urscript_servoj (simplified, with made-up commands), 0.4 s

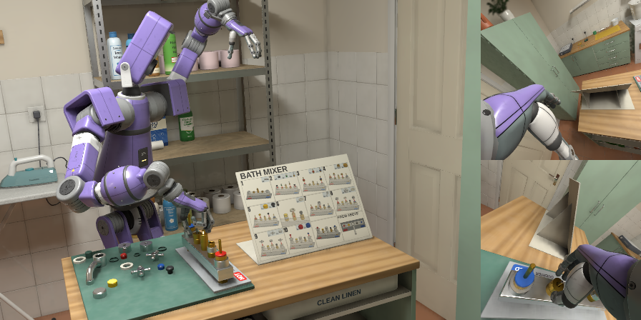R joints 35 45 -20 101 60 -71 -15, 476 -239 111, 0 0 -100, 79 61 0, 30, tips 15 25 124, 24 69 125, 6 70 125, -10 41 66. L joints 16 133 35 95 126 -83 28, 349 279 616, 0 0 -100, -100 0 0, 96, tips 15 12 123, 21 -106 124, 4 -106 125, -13 -107 122. Torso joints 525. Base. Camera 1443 -1408 704, -54 80 -24, 84 54 -7
right: servoj([0.6083, 0.7806, -0.3499, 1.7705, 1.0488, -1.2376, -0.2591])
right: rq_move(176)
right: set_thumb([0.015, 0.025, 0.124])
right: set_index([0.024, 0.069, 0.125])
right: set_middle([0.006, 0.070, 0.125])
right: set_ring([-0.010, 0.041, 0.066])
left: servoj([0.2830, 2.3293, 0.6148, 1.6641, 2.1912, -1.4440, 0.4852])
left: rq_move(0)
left: set_thumb([0.015, 0.012, 0.123])
left: set_index([0.021, -0.106, 0.124])
left: set_middle([0.004, -0.106, 0.125])
left: set_ring([-0.013, -0.107, 0.122])
set_torso([0.525])
set_base([0.000, 0.000, 0.0000])

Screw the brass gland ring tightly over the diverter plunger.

right: servoj([0.6222, 0.7291, -0.3955, 1.7884, 0.9794, -1.2405, -0.2030])
right: set_thumb([0.016, 0.025, 0.124])
right: set_index([0.023, 0.069, 0.125])
right: set_middle([0.006, 0.069, 0.124])
right: set_ring([-0.010, 0.041, 0.065])
left: servoj([0.2826, 2.3282, 0.6142, 1.6633, 2.1906, -1.4440, 0.4839])
set_base([0.000, 0.000, -0.0003])
